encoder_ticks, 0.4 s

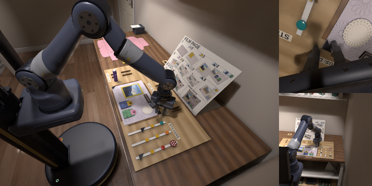R joints 23 57 70 0 53 -68, 559 -209 30, 0 0 -100, -71 70 0, 29. Torso joints 502. Base. Camera 307 -550 594, 25 65 -72, 94 -35 1
2307,2699,2840,2049,2653,1272,29,502,0,0,2048

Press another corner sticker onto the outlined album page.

2341,2644,2871,2049,2676,1238,29,502,0,0,2048
